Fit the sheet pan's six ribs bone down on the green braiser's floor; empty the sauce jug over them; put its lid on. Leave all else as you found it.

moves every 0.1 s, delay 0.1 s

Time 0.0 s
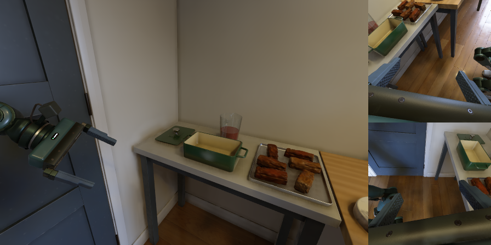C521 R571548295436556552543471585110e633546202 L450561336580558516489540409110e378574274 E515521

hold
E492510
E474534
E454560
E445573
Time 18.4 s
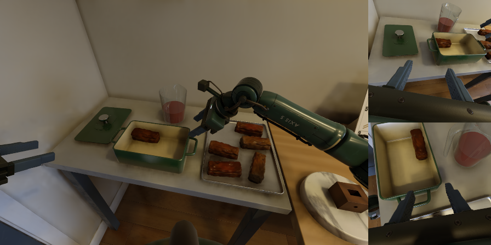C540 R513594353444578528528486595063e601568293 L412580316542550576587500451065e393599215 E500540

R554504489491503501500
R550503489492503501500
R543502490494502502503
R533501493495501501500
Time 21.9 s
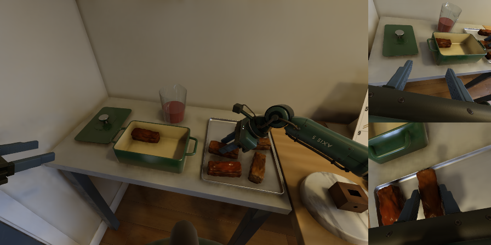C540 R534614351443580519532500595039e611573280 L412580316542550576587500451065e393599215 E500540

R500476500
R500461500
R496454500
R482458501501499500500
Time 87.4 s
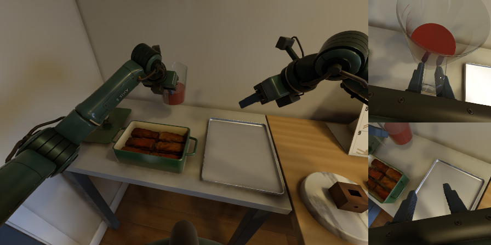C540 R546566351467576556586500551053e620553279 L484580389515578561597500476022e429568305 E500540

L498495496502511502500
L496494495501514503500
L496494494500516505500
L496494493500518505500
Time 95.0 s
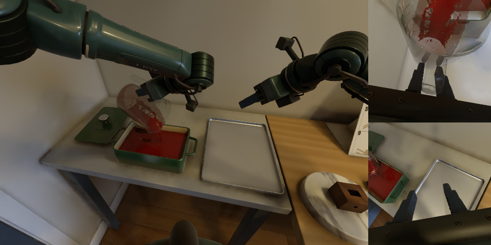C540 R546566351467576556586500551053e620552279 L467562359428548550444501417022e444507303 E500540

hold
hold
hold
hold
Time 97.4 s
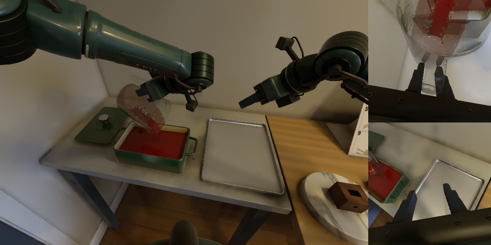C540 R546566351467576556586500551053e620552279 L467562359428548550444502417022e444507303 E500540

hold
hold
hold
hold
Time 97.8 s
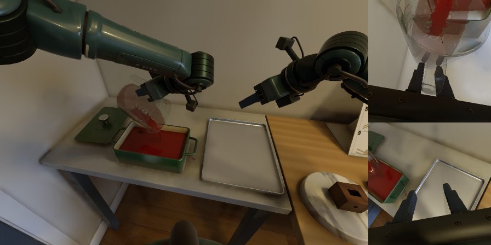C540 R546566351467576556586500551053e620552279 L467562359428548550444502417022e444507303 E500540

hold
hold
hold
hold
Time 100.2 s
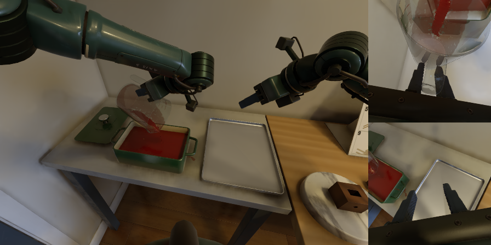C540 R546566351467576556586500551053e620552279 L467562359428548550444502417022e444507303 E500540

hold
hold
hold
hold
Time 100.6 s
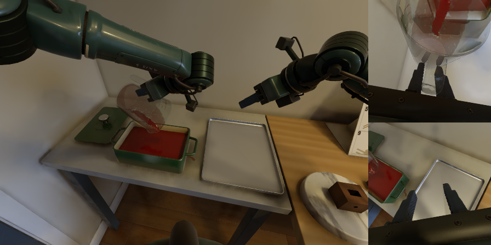C540 R546566351467576556586500551053e620552279 L467562359428548550444502417022e444507303 E500540

hold
hold
hold
hold
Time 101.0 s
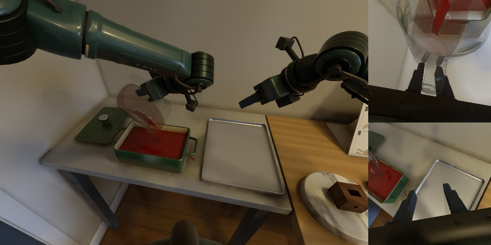C540 R546566351467576556586500551053e620552279 L467562359428548550444502417022e444507303 E500540

hold
hold
hold
hold
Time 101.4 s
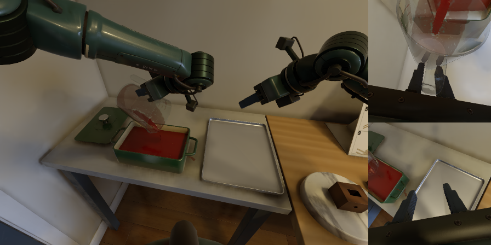C540 R546566351467576556586500551053e620552279 L467562359428548550444502417022e444507303 E500540

hold
hold
hold
hold
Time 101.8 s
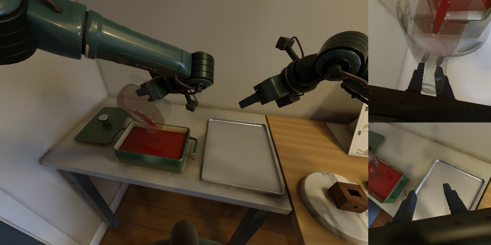C540 R546566351467576556586500551053e620552279 L467562359428548550444502417022e444507303 E500540

hold
hold
hold
hold
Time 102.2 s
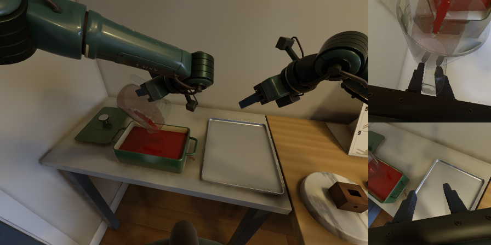C540 R546566351467576556586500551053e620552279 L467562359428548550444502417022e444507303 E500540

hold
hold
hold
hold
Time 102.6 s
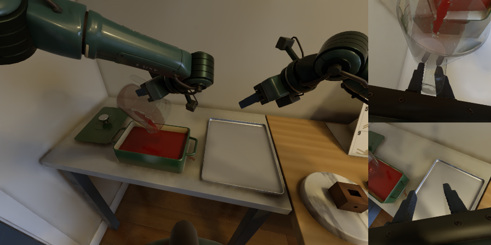C540 R546566351467576556586500551053e620552279 L467562359428548550444502417022e444507303 E500540

hold
hold
hold
hold
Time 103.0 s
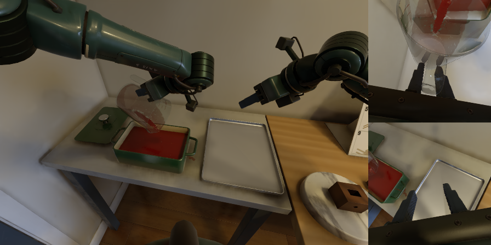C540 R546566351467576556586500551053e620552279 L467562359428548550444502417022e444507303 E500540

hold
hold
hold
hold
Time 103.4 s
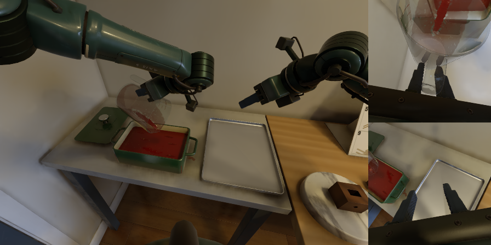C540 R546566351467576556586500551053e620552279 L467562359428548550444502417022e444507303 E500540

hold
hold
hold
hold
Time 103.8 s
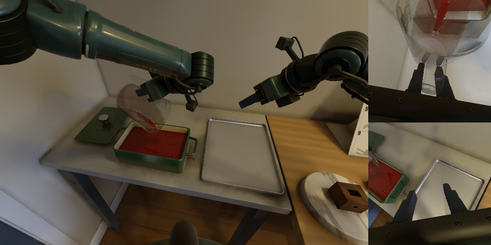C540 R546566351467576556586500551053e620552279 L467562359428548550444502417022e444507303 E500540

hold
hold
hold
hold
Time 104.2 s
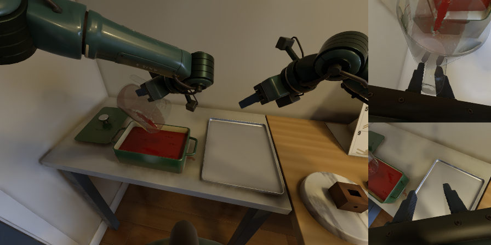C540 R546566351467576556586500551053e620552279 L467562359428548550444502417022e444507303 E500540

hold
hold
hold
hold
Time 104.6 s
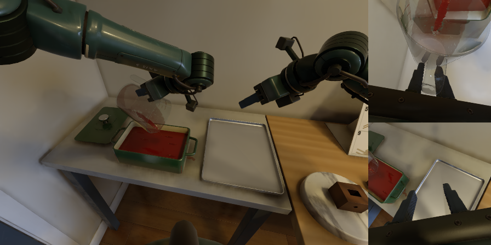C540 R546566351467576556586500551053e620552279 L467562359428548550444502417022e444507303 E500540

hold
L495503503497500496500
L489507507493500491500
L484509511491500487500
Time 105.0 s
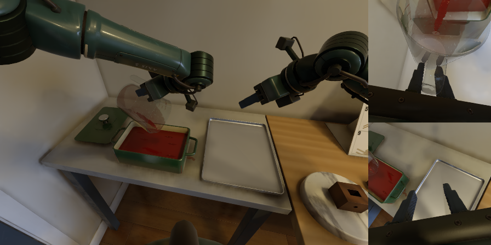C540 R546566351467576556586500551053e620552279 L466563360430553548444501417022e440507303 E500540

L483510512490500486500
L484508511489500485500
L484505511489500485500
L485501511490501485500
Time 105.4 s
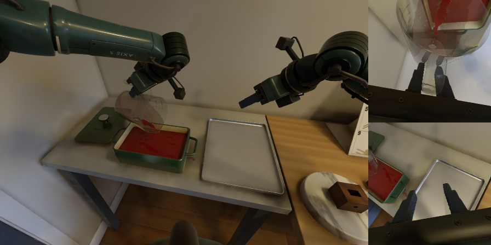C540 R546566351467576556586500551053e620552279 L459567365444574538444500417022e428510303 E500540

L487498510490501485500
L488497509490500484500
L489497508490500484500
L491498507490500485500
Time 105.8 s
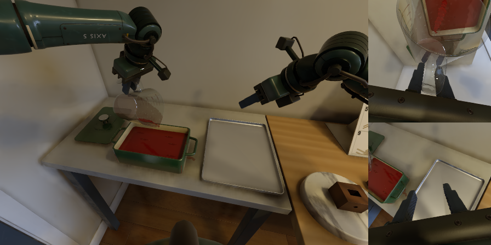C540 R546566351467576556586500551053e620552279 L454567369461588527444500417022e421512302 E500540

L493499506490500485500
L494501506490500485500
L495502505490500484500
L497504504490500484500
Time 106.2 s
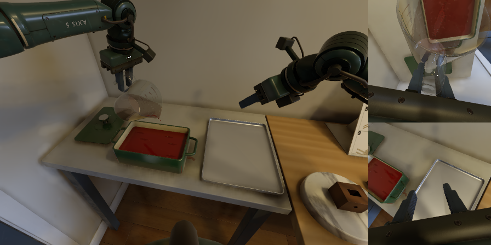C540 R546566351467576556586500551053e620552279 L450567372486599510444500417022e417518303 E500540

L499505503490499485500
L503506503492496486500
L506505504494492486500
L509505504498487489500
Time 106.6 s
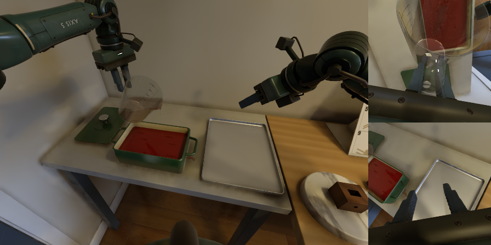C540 R546566351467576556586500551053e620552279 L450569373509600496448501415022e419524305 E500540

L511504505500484492500
L512503505502483493500
L513503505502482493500
L513504505502482494500
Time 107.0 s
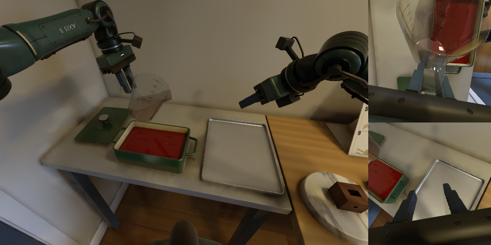C540 R546566351467576556586500551053e620552279 L455571375522598501471508405022e416526305 E500540

L513503505502482494500
L513503505502483494500
L512503505502483494500
L512503505502482494500
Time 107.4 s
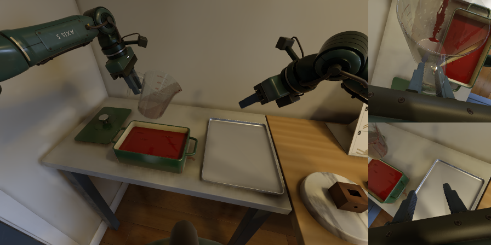C540 R546566351467576556586500551053e620552279 L460573378528596510495512401022e414527304 E500540

L512503506502482493500
L512503506502482493500e494498497
L512503505502483494500
L512502505503483494500
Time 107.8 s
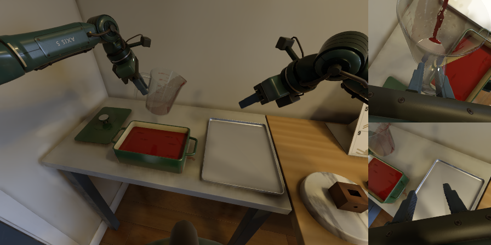C540 R546566351467576556586500551053e620552279 L465575380532592521523514404022e411527303 E500540

L511502506503482494500
L511503506502482494500
L511503506502482494500
L511503505502482494500
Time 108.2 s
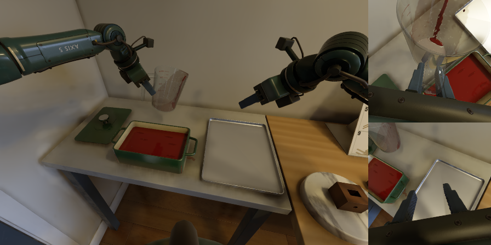C540 R546566351467576556586500551053e620552279 L471576383532588535552514416022e410527302 E500540

L511502505502483494500
L511503506503483493500
L510503506503482493500
L510503505502482494500
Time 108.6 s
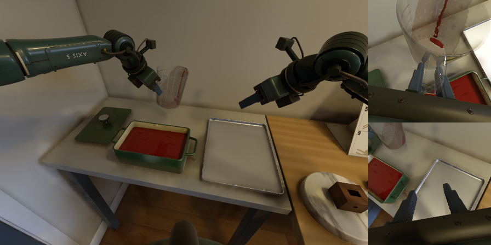C540 R546566351467576556586500551053e620552279 L475578385530584545571512430022e411526302 E500540

L511502505502482494500
L511503505502482494500
L510504505503482494500
L509507505503483494500
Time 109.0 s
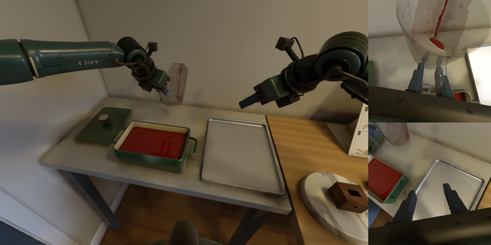C540 R546566351467576556586500551053e620552279 L480579388522580556590506456022e416523304 E500540

L509512504502484494500e514499504
L506525503501489496500e513507506
L503536502501494498500e509515506
L501541501e505519505
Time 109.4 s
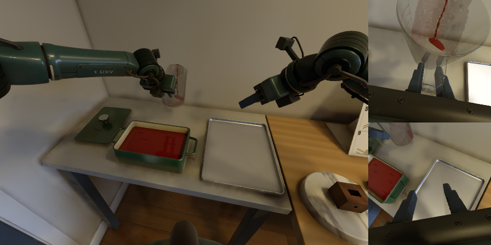C540 R546566351467576556586500551053e620552279 L483585389516577562596501474022e421524306 E500540

L500537500e504517504
L500528500
L500519500
L500514500
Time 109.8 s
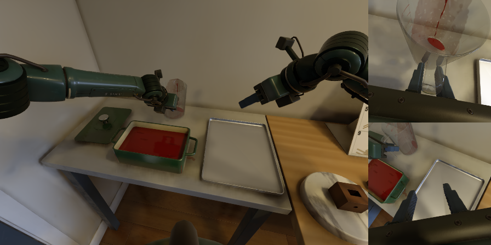C540 R546566351467576556586500551053e620552279 L484602390516577562597500476022e423533308 E500540

L499511500
L499507500
L500502500501499500500
hold
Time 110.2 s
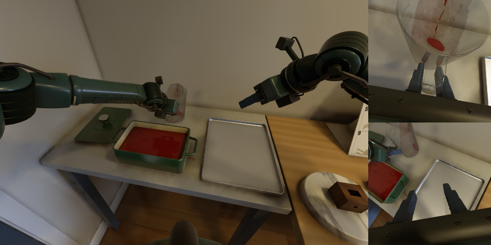C540 R546566351467576556586500551053e620552279 L484606390516577562597500475022e424535308 E500540

hold
hold
L500500500499500500526
hold
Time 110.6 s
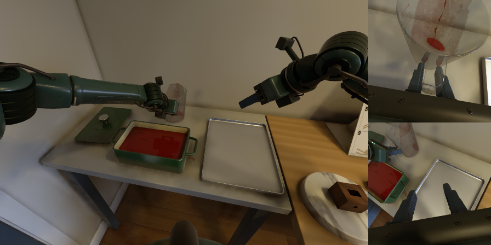C540 R546566351467576556586500551053e620552279 L484606390515576563597500476022e424535308 E500540

hold
hold
hold
hold
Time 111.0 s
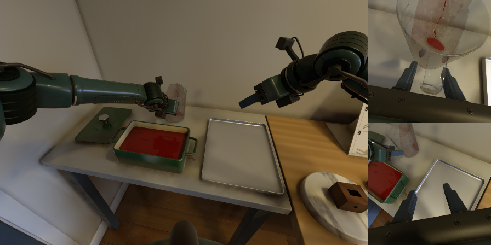C540 R546566351467576556586500551053e620552279 L484606390515577562597500476048e424535308 E500540

hold
hold
L498492493
L496482484
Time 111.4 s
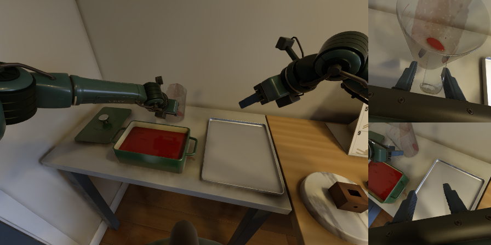C540 R546566351467576556586500551053e620552279 L484606390515577562597500476048e424535308 E500540

L493470476
L489466472500500500503
L476472477e467478482
L462483487500500500504e465487481
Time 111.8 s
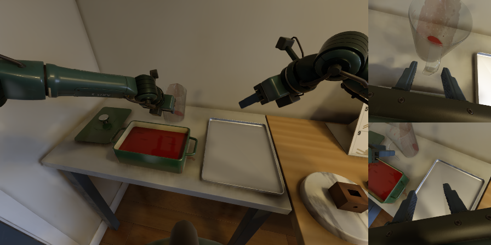C540 R546566351467576556586500551053e620552279 L481595380515577562597500476049e415526304 E500540

L451495499e465497481
L447504506499499500500e469502482
L445507509e472506483
L445507509499499500505e473507482
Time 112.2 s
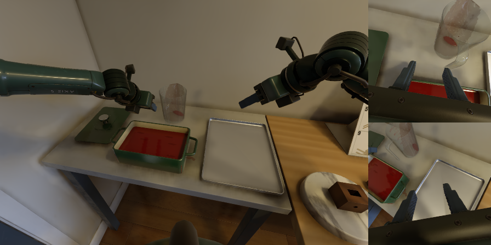C540 R546566351467576556586500551053e620552279 L458592379515577562597500477053e398524294 E500540

L445507509e477506483
L445507509500499500503
L444506509500498500500
L445506509
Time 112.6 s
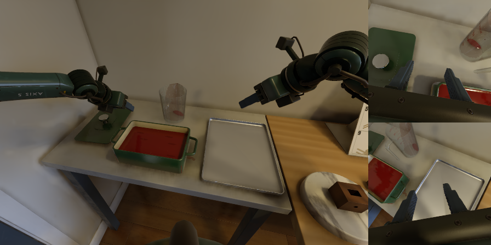C540 R546566351467576556586500551053e620552279 L438594382514577562598500478061e390527289 E500540

L449506509
L455506507500499500503
L466504505
L478502504
